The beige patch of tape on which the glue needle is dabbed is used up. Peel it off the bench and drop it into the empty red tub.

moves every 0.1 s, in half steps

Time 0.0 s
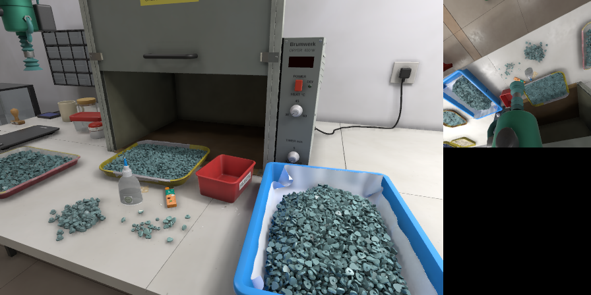C522 R431510349500600500416500554040e420471329

hold
R501504506500502500500
R504512516500504500500
R510524534500504500500
R516538553500506500500
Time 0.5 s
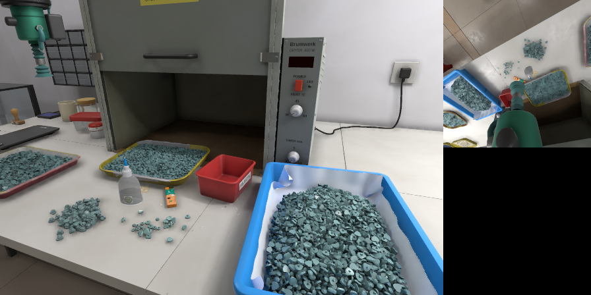C522 R433514355500600500418500557040e421473333

R522550568500508500500
R524558576500508500500
R523562579500508500500
R521562575500508500500
R522566572500510500500
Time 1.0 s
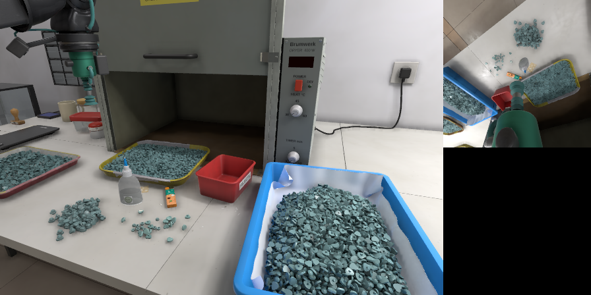C522 R439530375500600499422500563040e428487352

R522570572502510499500
R522572568502508499500
R520574564500508500500
R519578563501510502500
R516580557501510502500
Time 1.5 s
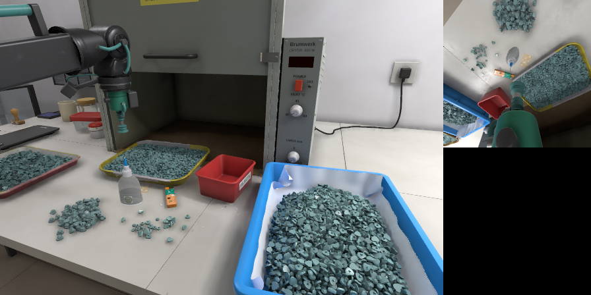C522 R445551393500600500428500570040e434504370

R515586551500508500500
R513592543502506499500
R510586531502506499500
R506574519500506500500
R503558510
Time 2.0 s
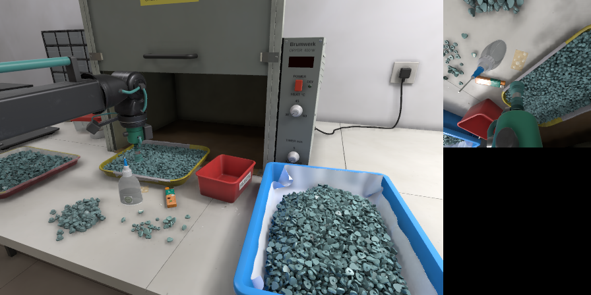C522 R448574403500600500433500574040e437525380

R502536503
R500518500
hold
hold
R500502500
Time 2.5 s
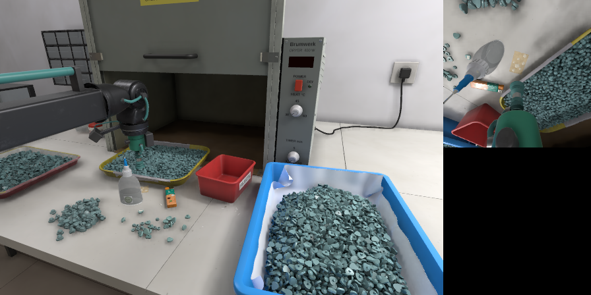C522 R448578403500600500433500574040e437530380

R502514499
R503528501
R503540501
R503548501
R503546501
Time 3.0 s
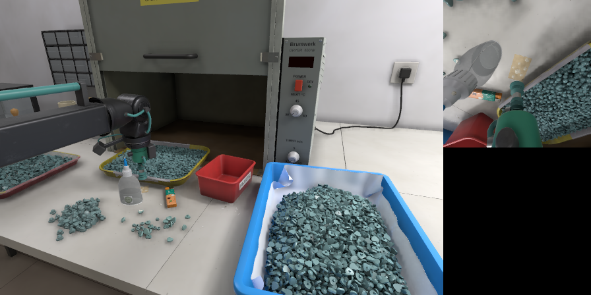C522 R448587403500600500433500574040e438537380

R501544502
R500536500
R500526500
R500518500
R500514500
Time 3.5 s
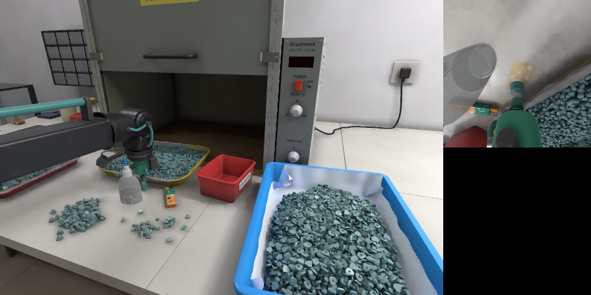C522 R448595403500600500433500574040e438545381

R500510500
R500506500
R500504500500500500460
hold
hold
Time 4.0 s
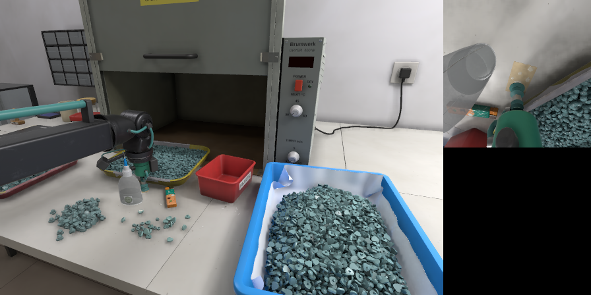C522 R449596403500600500433500574040e438546381

hold
hold
hold
hold
hold
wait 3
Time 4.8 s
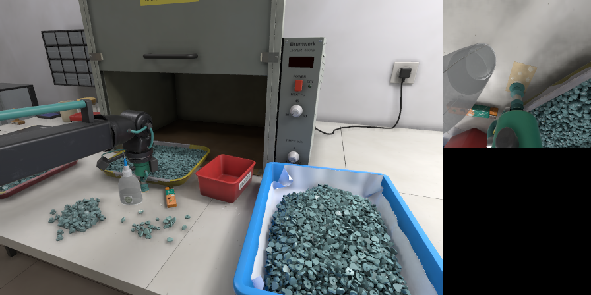C522 R449596403500600500433500574000e438546381

hold
hold
R500502500501500493500
R500500500503500485500
R500500500504500482500
R500500500504502482500
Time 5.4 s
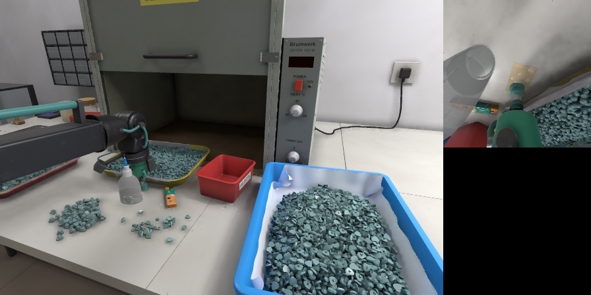C522 R449596403509600502433505574000e434546380

R500500500505502481500
R500500500505500481500
R500500500504500482500
R500500500504500482500
R500498500
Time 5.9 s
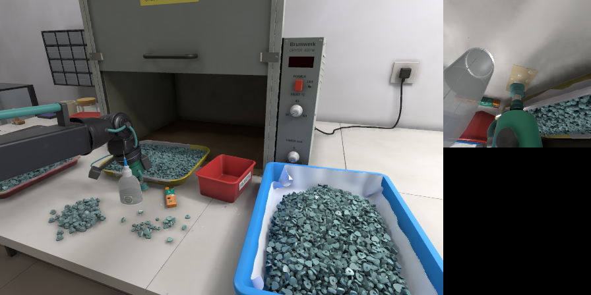C522 R449596403526596506435513575000e427547378

hold
hold
R500498500
hold
hold
R500496500
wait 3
R498496501
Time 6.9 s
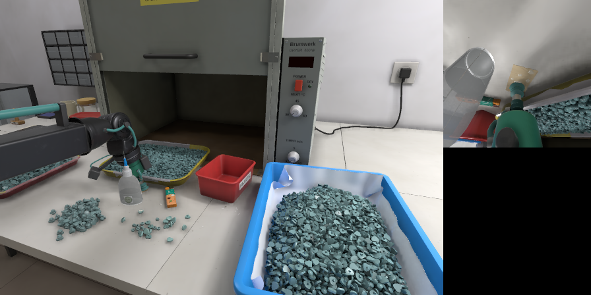C522 R449595403527596506435514575000e426547377

hold
hold
R498494501
hold
R500496500
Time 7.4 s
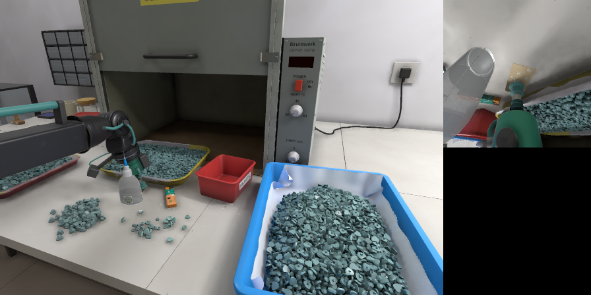C522 R448594403527596506435514575000e426546378

hold
R502504499
R501502497
hold
hold
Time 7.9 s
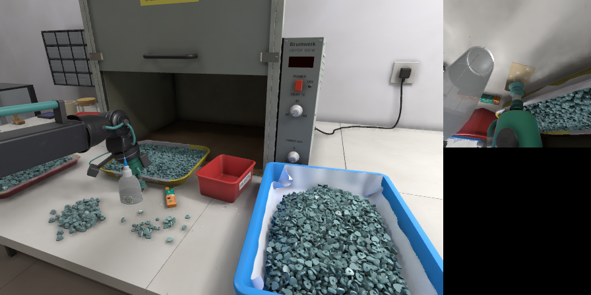C522 R448594403527596506435513575000e426546378

R502502499
hold
hold
R502502499
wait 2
R502502499
hold
R502500499
hold
R502498499
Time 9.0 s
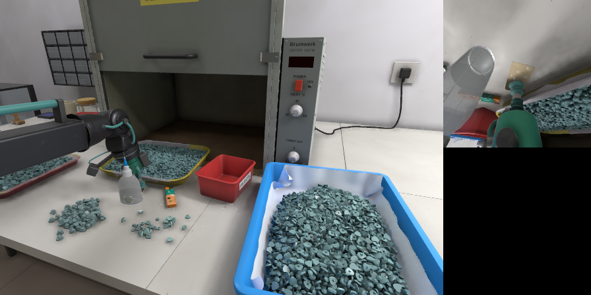C522 R448593403527596506435513575000e426545378

R502492499
R502486499
R502474499
R502466499
R500476500
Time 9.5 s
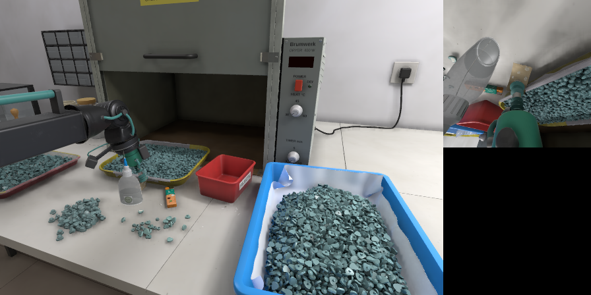C522 R449587403527596506435513575000e426540377

hold
R500500500
hold
hold
hold
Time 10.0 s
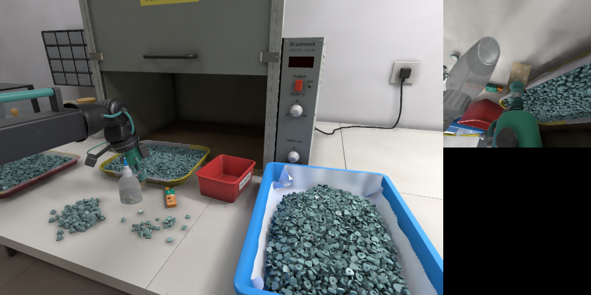C522 R448587403527596506435514575000e426539377

R500500500
hold
R500496500
R500492500499500503500
R499488498498500505500
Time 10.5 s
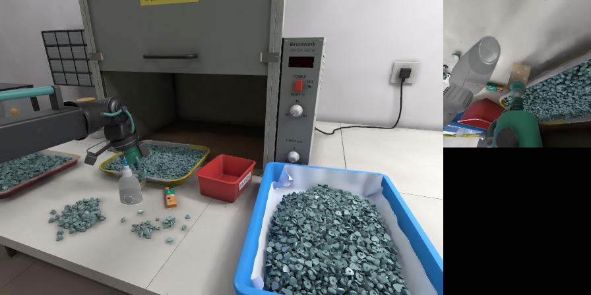C522 R448585403525597505435513575000e426538378

R499488498498500505500
R499490498498500505500
R500490500498500505500
R500488500498500505500
R500486500499500507500
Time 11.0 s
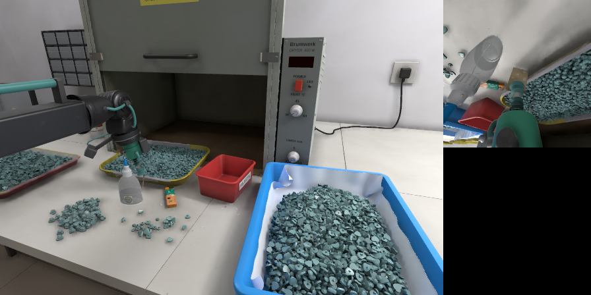C522 R448583403521598504434511575000e428535378

R499482498499500510500
R500478500499500510500
R500478500499500510500
R500480500497500511500
R500488500
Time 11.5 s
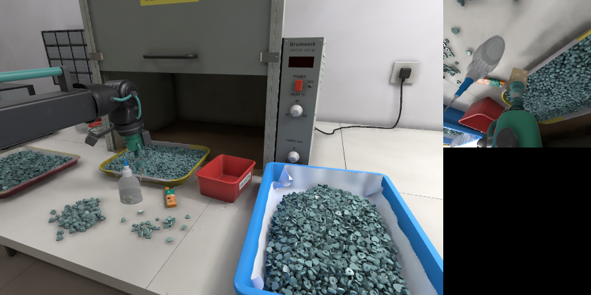C522 R448577403511599502433505574000e432529379

R500496500
hold
hold
R503486501
R509470500500498500500
R532452496499494503500
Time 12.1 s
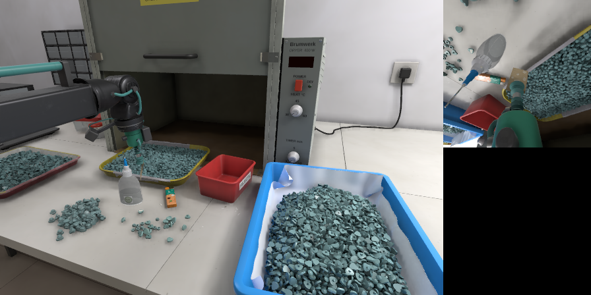C522 R449575403511599502433505574000e433526379

R556442494499492503500
R577448494497490504500
R587464493498488505500
R596478492498488505500
R600488490498488505500
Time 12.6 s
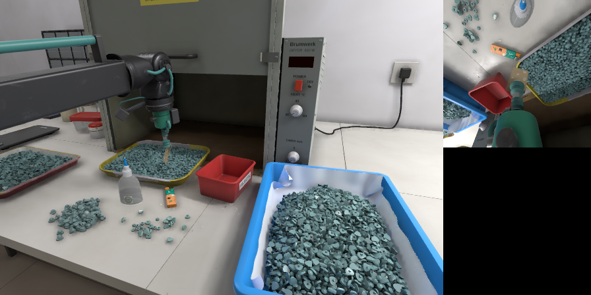C522 R470562401506600502426503567000e455515378

R601498492498486505500
R601504492497486504500
R587510493497488504500
R574512493497490504500
R552510494499490503500
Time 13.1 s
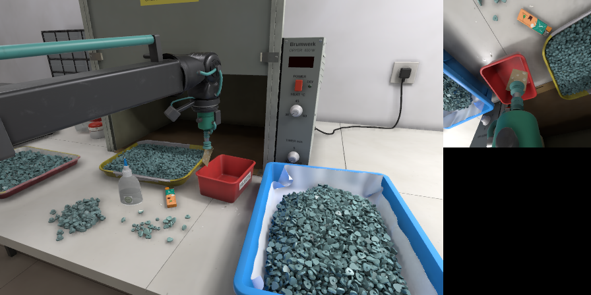C522 R495563398501600500418501557000e480516378

R532508496499492503500
R513504499
hold
hold
R499500498
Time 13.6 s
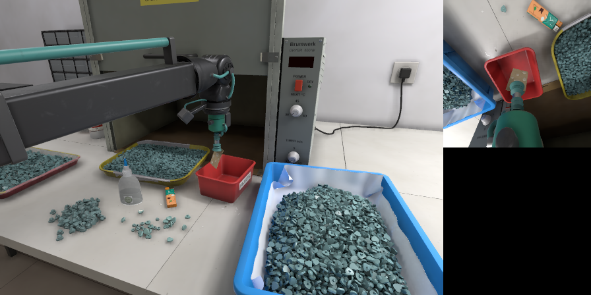C522 R500564398500600500416500555000e485517378

hold
hold
hold
R499516503
R497534504
R497548504
